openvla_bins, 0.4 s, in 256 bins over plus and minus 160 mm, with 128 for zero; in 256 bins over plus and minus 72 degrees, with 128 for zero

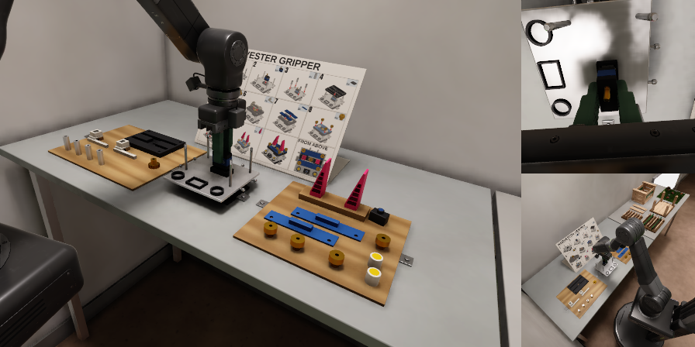R -86 -42 746, -7 88 47, 51 -37 77, 19. Base. Camera 399, 7 -88 -47

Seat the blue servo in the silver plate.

127 133 131 128 128 128 1 128 128 128
